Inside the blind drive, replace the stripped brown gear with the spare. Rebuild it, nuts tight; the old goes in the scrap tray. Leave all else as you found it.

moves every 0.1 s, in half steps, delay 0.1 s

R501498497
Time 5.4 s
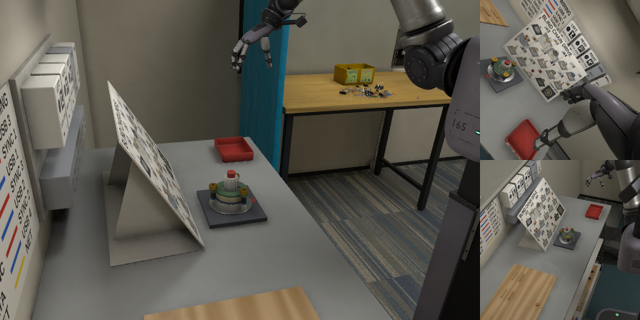C526 R511562521500600500408500461081t513490603i518589604m503589605r489590602e572484482

B500503506
B499510521
B497518539
B496524552
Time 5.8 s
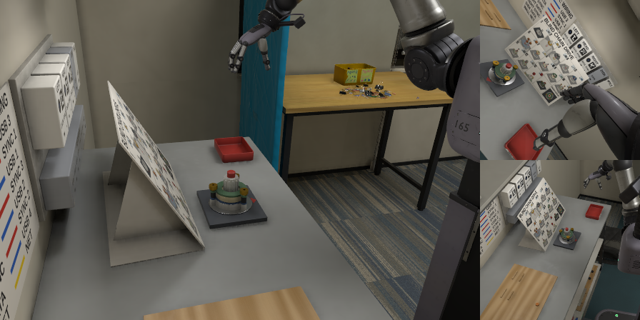C526 R509563515500600499410500457081t513490603i518589604m503589605r489590602e572484479

B496525554
B497521545
R500502504 B498512527
hold
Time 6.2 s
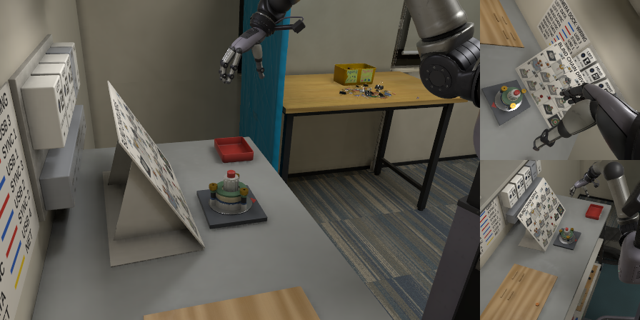C526 R505562487500600500417500445081t513490603i518589604m503589605r489590602e571484460

hold
hold
hold
hold
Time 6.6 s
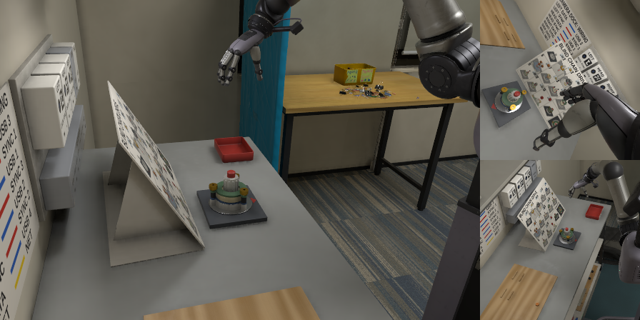C526 R504563487500600500417500444081t513490603i518589604m503589605r489590602e571484459

hold
hold
hold
hold
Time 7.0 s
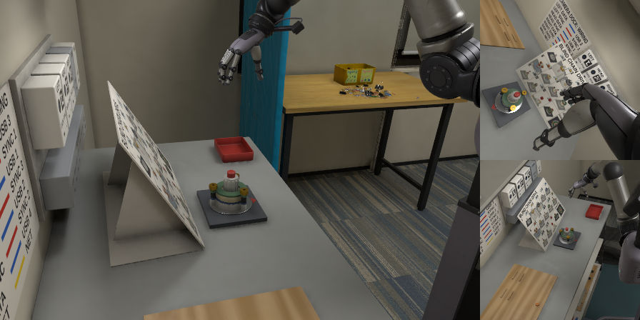C526 R505562487500600500417500444081t513490603i518589604m503589605r489590602e571484459

Ri501500500r500493501
Rm501500500r500468497
Ri502500500m502500500r501447475
Rr502454458
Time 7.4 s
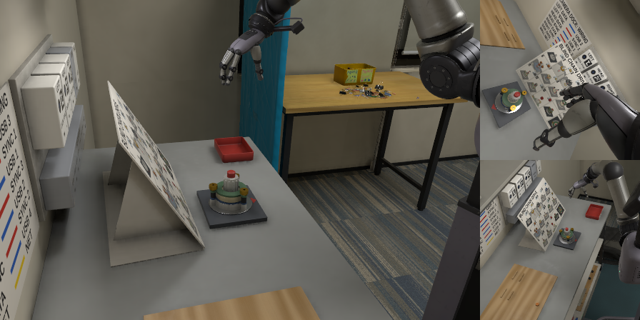C526 R505562487500600500417500444081t513490603i519589604m504589605r489569602e571484459

Rr502477461
Rr501495479
Rr501499493
Rr500500495
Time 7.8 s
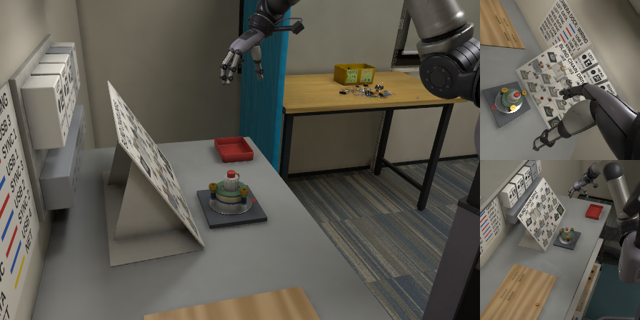C526 R505562487500600500417500444081t513489603i520589604m505589605r492533560e571484459

R499498498
R488502495501498506500
R465506489503496514500
R436512481506494524500
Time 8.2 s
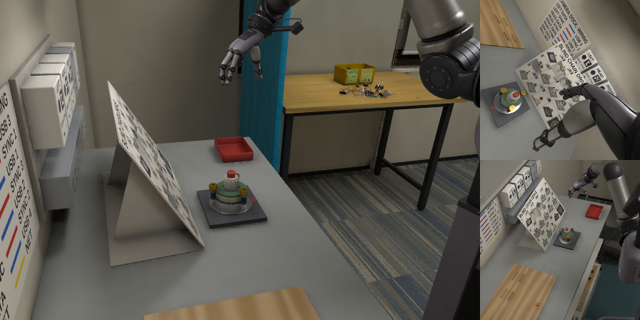C526 R503563487499600500417499444081t513489603i520589604m505589605r492534556e571484459

R408514473508494534500e483520533
R385514464510494542500e481526546
R368506457509500549500e479532556
R358494455509506554500e476540559
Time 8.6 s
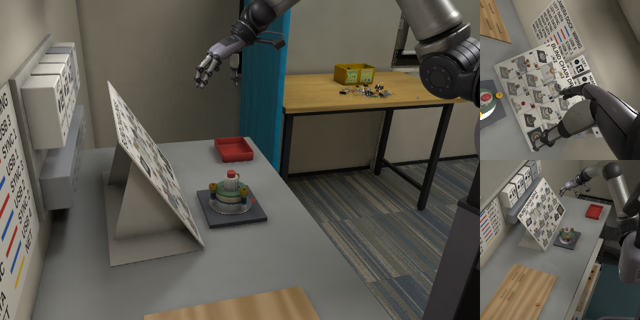C526 R486565482479598504421485440081t513489603i520589604m505589605r492534556e568487464

R357484453507516553500e474548565
R367472460505526545500e476556568
R385466469499536534500e479560569
R408464482494540519500e482568570
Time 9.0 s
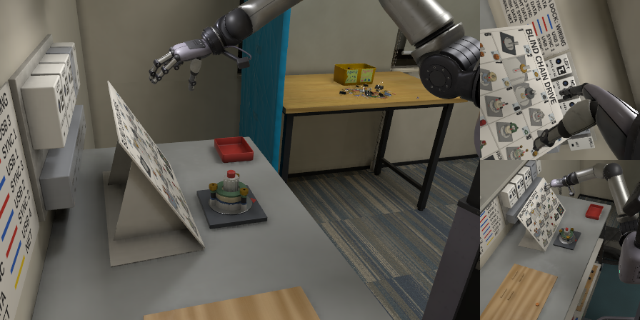C526 R461562475453588512422465447081t513489603i520589604m505589605r492534556e564495473

R436468494487540502500e483574572
R462474506482536487500
R491484509476524470500
R513492509472510463500
